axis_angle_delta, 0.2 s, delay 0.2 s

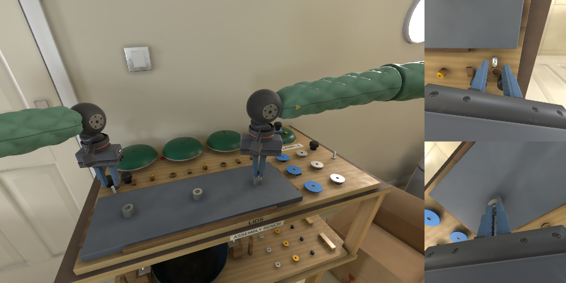R 611 -69 83, 0 0 -100, 42 91 0, 6. L 735 373 70, 0 0 -100, 22 97 0, 26. Base. Camera 182 187 455, 85 -23 -47, -28 -96 -4

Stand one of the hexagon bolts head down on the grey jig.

right position: 0.0 0.0 -0.2; gripper: 0.0
left position: 0.0 0.0 0.0
base: 0.0 0.0 0.0
